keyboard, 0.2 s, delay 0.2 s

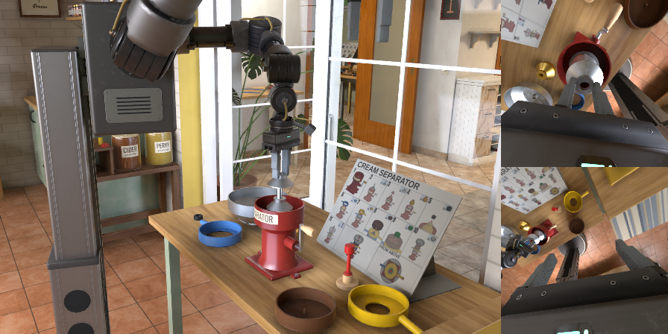R 223 15 969, 0 100 0, 25 0 -97, 110. L 85 392 1311, 0 100 0, -67 0 -74, 31. Base. Camera 678, 0 28 96, 100 0 0

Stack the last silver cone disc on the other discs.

L> f1 x10
